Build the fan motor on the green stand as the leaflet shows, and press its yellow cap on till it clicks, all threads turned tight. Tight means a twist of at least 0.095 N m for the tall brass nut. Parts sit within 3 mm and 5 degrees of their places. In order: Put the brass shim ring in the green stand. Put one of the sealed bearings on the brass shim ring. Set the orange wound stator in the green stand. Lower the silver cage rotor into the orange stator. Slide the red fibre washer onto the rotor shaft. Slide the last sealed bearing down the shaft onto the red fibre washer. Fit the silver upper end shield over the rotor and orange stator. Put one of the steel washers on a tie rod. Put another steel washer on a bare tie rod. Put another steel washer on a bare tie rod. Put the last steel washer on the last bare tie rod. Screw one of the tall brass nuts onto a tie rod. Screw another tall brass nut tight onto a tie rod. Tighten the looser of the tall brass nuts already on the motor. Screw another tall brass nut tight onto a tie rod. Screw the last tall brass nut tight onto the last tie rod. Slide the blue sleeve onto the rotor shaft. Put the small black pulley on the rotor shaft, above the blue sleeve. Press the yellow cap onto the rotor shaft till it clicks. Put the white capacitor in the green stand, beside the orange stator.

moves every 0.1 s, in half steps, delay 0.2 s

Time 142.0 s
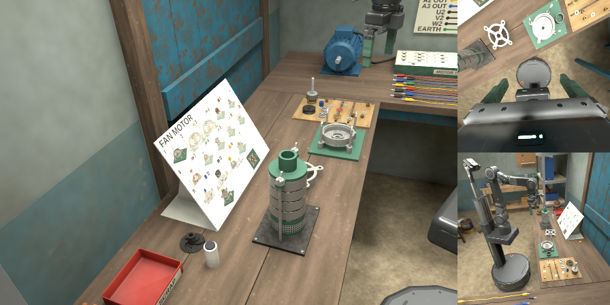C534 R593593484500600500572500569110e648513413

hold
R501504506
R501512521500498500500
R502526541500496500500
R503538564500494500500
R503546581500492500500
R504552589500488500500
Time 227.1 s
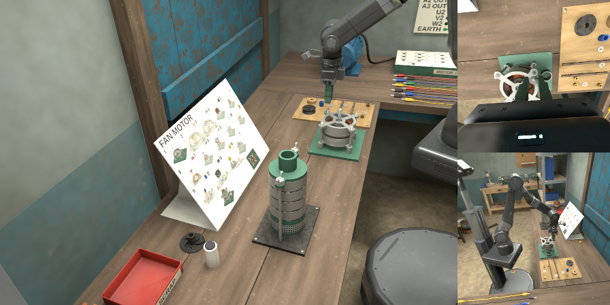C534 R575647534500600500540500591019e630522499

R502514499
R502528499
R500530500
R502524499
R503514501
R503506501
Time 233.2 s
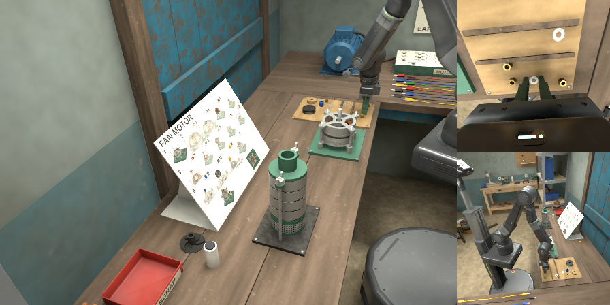C534 R622681571500600500540500592020e629537537

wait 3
R501486497
R500470496
R493452485
R486444471
R474440448
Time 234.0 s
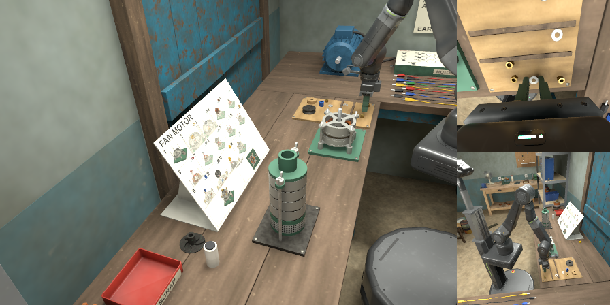C534 R621677570500600500540500592019e630535535

R465440430
R460444421
R458448418
R457450416
R458450418
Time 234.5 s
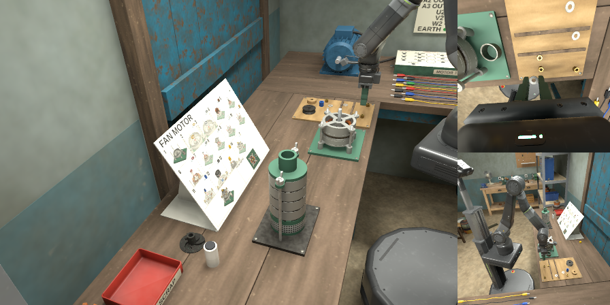C534 R614663556500600500540499592019e636524517

R459452419
R460454421
R465460430
R470466441
R477474455
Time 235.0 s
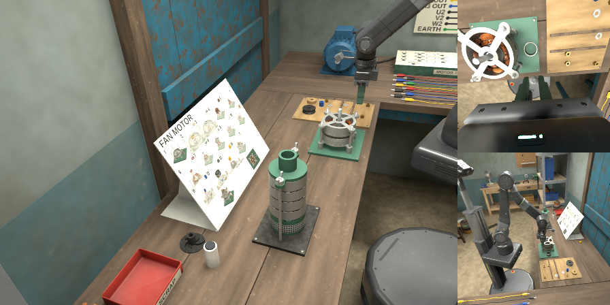C534 R602649532500600501540499592019e644517498

R484484470
R493500485
R498512497
R500512500
hold
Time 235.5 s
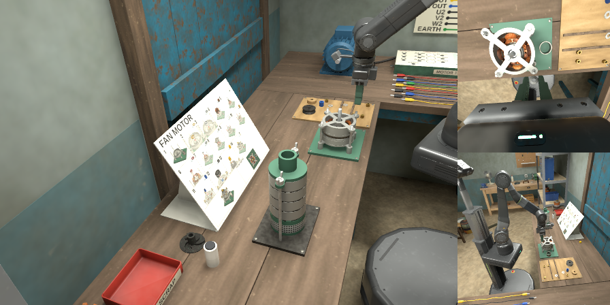C534 R597645524500600500540500592019e648516493

hold
hold
R500514500
R500530500
R501532502
R501526502
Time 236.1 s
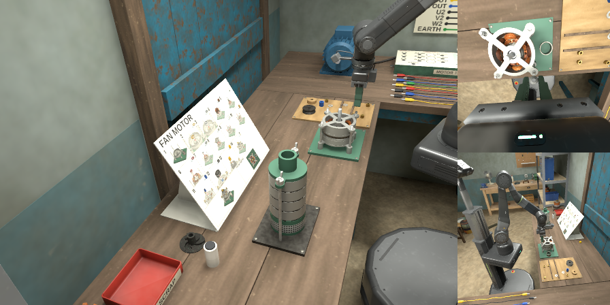C534 R597648524500600500540500592019e646516494

R500514500
R500508500
hold
R503504501
R502510499
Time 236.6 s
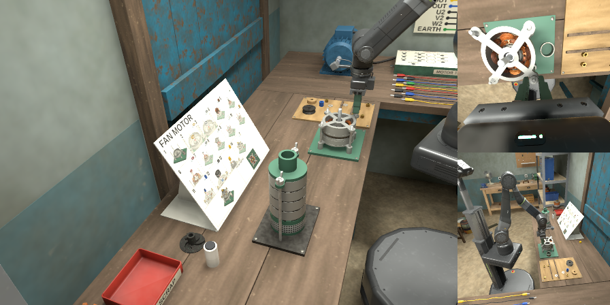C534 R597654524500600500540500592019e640518495

R502516499
R500514500
R501512502
hold
hold
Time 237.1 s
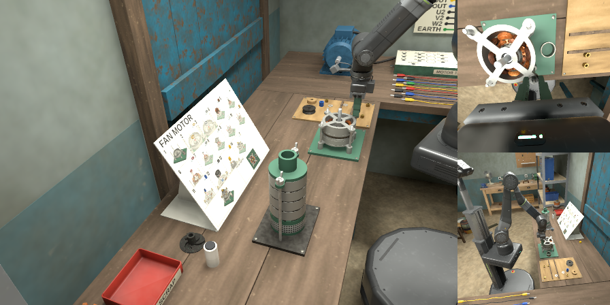C534 R597657524500600500540500592019e637519496

hold
R502500499
hold
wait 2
R502502499
hold
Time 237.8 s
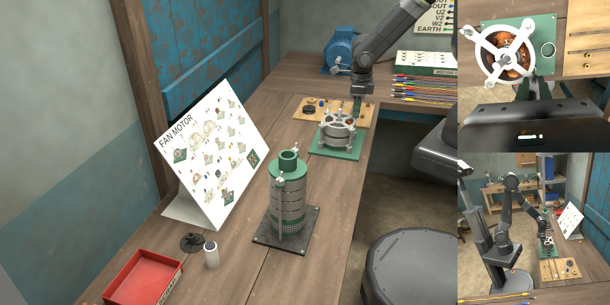C534 R597657524500600500540500592019e636520496

hold
R503502501500500500510
R501502502500500500509
hold
hold
R502494499
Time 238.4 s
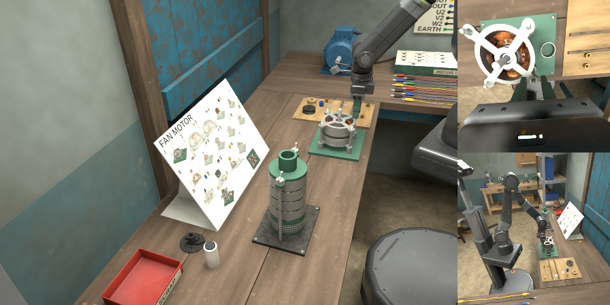C534 R597657524500600500540500592029e636520496

R502478499
R501466502
R501462506
R499472522500500500503
R497490544
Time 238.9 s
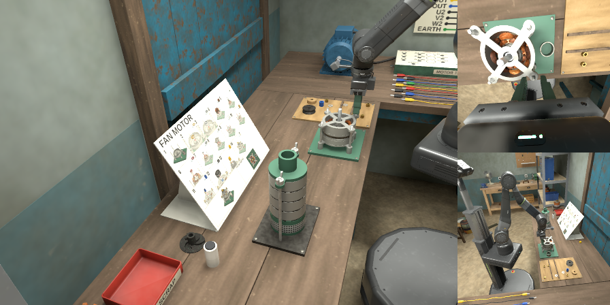C534 R597653524500600500540500592028e640518495

R496508569
R495520590
R494528600
R494532603
R494534603
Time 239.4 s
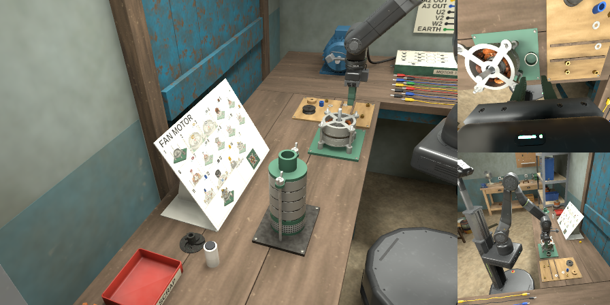C534 R596653541500600499540500592031e638520502

R495536605
R494536603
R495536602
R495536598
R494536593
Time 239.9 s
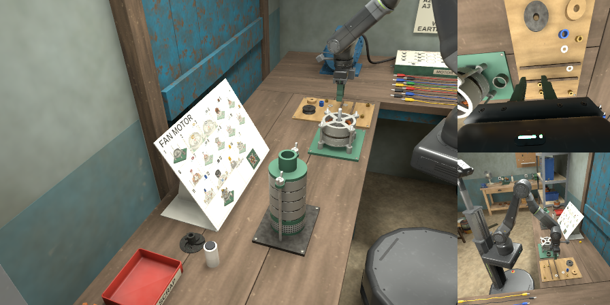C534 R594663569500600499540501592031e627529521

R496536580
R498534560
R499532536
R500528514
R500518504
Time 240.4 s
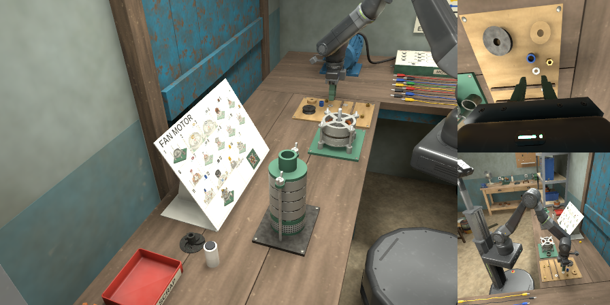C534 R593673590500600499540500592031e621541538

R500506500
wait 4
R501498497
hold
hold
hold
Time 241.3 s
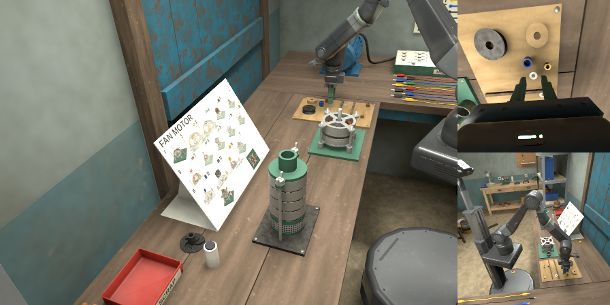C534 R593676591500600500540500592031e619544541

R502512499
R501524497
R499528498
R500520500
R502512499
hold
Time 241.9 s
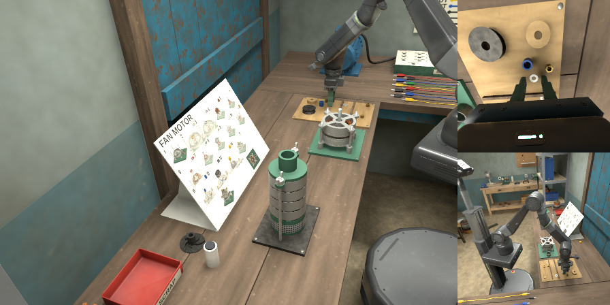C534 R592680591500600500540500592031e618547542

hold
R502500499500500500496
hold
hold
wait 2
R501500497500500500496
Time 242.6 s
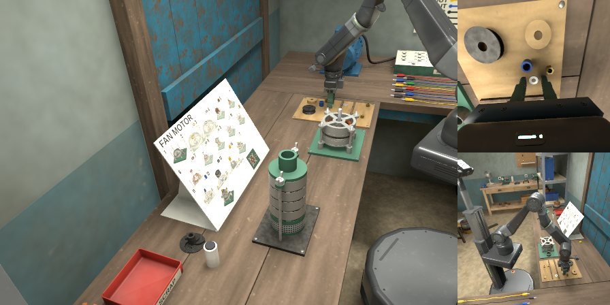C534 R592681591500600500540500592028e617548543

hold
R501500497500500500496
hold
R502500499500500500496
hold
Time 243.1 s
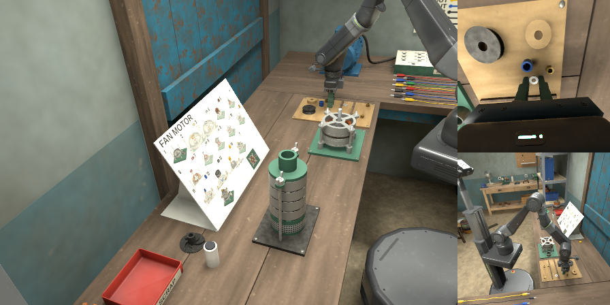C534 R592681591500600500540500592020e617548543

hold
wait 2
R500484500
R501468497
R501450490
R501442478
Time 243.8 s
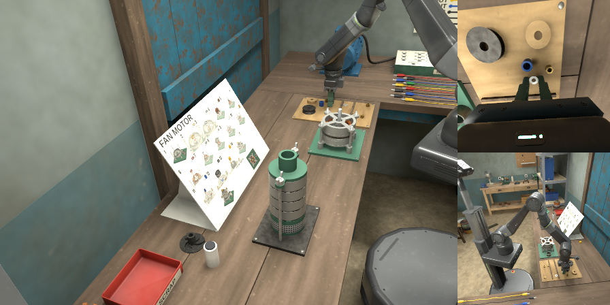C534 R592679591500600500540500592019e617547542

R497440454
R498444428
R495450409
R494456400
R495458397
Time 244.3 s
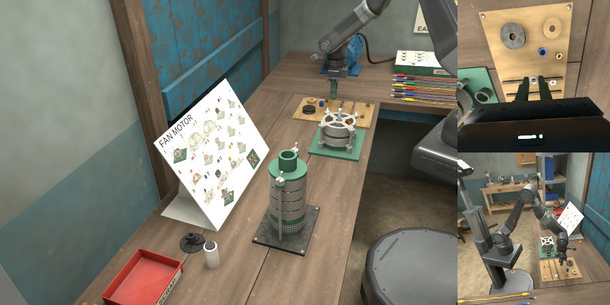C534 R592666582500600500540500592019e623536531

R496458399
R496460399
R496460396
R496460396
R497462398
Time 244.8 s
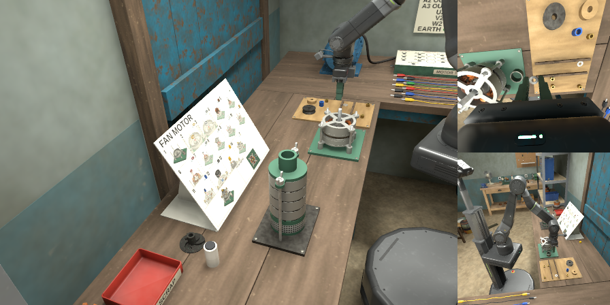C534 R590654552500600500540499592019e630525512

R495464397
R495466397
R495468394
R496472396
R496482406
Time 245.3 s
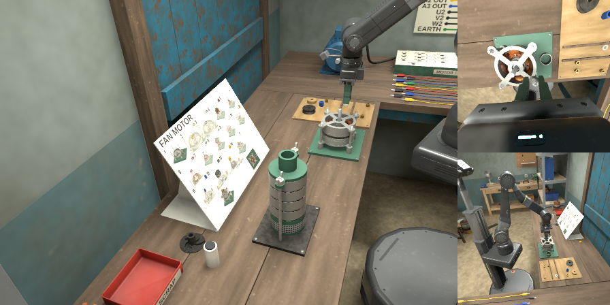C534 R589644524500600501540499592019e642518495

R496492418
R495508439
R497520462
R500526481
R500524493
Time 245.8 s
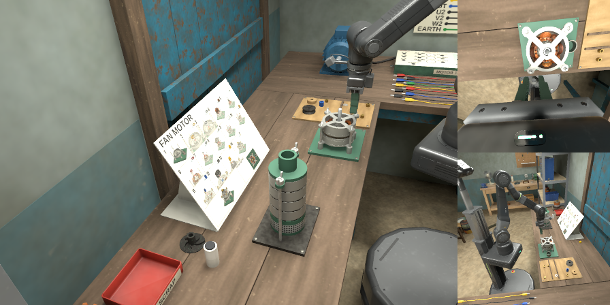C534 R588643503500600500540499592019e648516486

R500516500
hold
hold
hold
hold
hold
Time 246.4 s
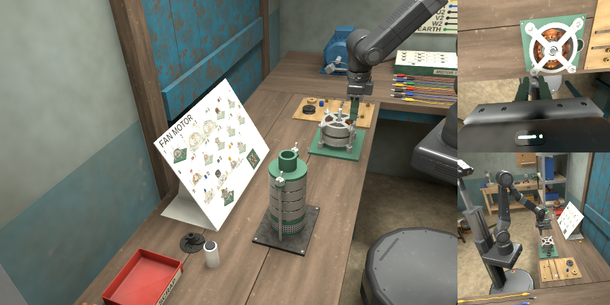C534 R587647501500600500540500592019e644517486

hold
R501500502
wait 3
R503514501
R503528501
R501530502
R501524502
R501516502
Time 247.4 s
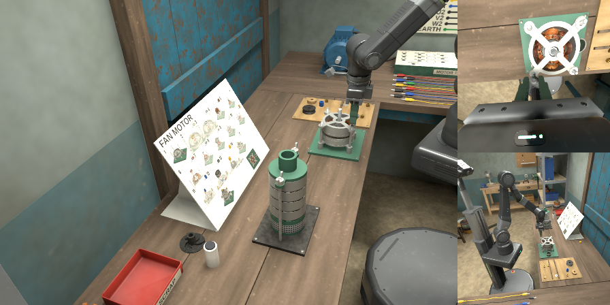C534 R587651502500600500540500592019e641518486

R500508500
hold
R503504501
R503510501
R501516502
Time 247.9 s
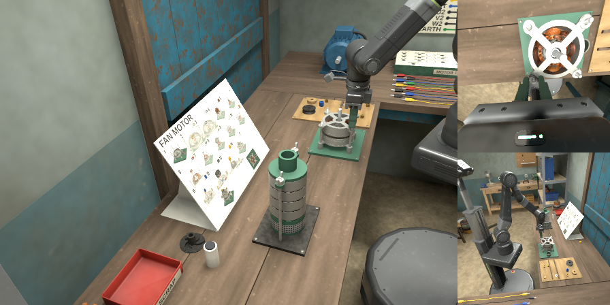C534 R587654502500600500540500592019e637519486

R500516500
R503512501
hold
hold
hold
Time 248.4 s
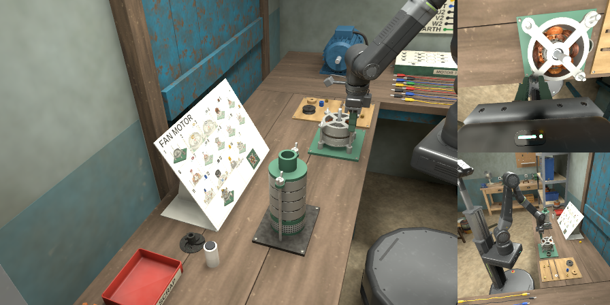C534 R587657502500600500540500592019e634520486

hold
R500500500500500500510
R500500500500500500509
hold
hold
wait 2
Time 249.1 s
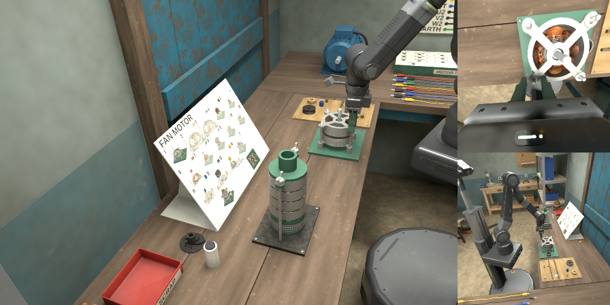C534 R587657502500600500540500592028e633520486

R503492501
R503478501
R502464503
R503454508
R507458522500500500503
R511470545
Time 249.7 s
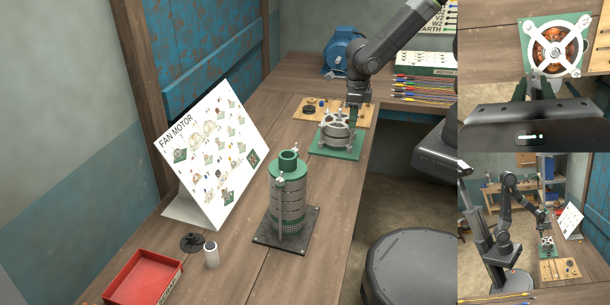C534 R587653502500600500540500592028e638519486

R518486571
R524502591
R526512602
R525520605
R525524605
